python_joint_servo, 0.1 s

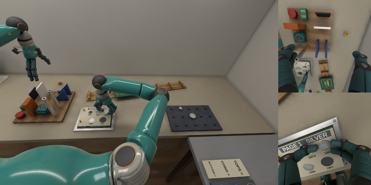R joints 107 56 -64 113 -88 97 9, 456 -95 25, 0 -2 -100, -30 -95 2, 28, tips 0 -24 130, 12 21 131, -12 21 131. L joints 141 64 -92 63 -68 103 30, 608 261 219, 0 0 -100, 100 0 0, 126, tips 0 83 140, 12 -82 142, -12 -82 142. Torso joints 351. Base. Camera -32 -229 651, 72 -9 -68, -6 -100 6
right.servo_j([1.876, 0.972, -1.121, 1.977, -1.539, 1.690, 0.162])
right.gripper.move(0.028)
right.move_thumb(0.000, -0.024, 0.130)
right.move_index(0.012, 0.021, 0.131)
right.move_middle(-0.012, 0.021, 0.131)
left.servo_j([2.465, 1.114, -1.609, 1.103, -1.191, 1.799, 0.520])
left.gripper.move(0.126)
left.move_thumb(0.000, 0.083, 0.140)
left.move_index(0.012, -0.082, 0.142)
left.move_middle(-0.012, -0.082, 0.142)
torso.move(0.351)
base.move(0.000, 0.000, 0.000)

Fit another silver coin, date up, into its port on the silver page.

right.gripper.move(0.029)
right.move_index(0.012, 0.023, 0.130)
right.move_middle(-0.012, 0.023, 0.131)
left.move_middle(-0.012, -0.081, 0.142)
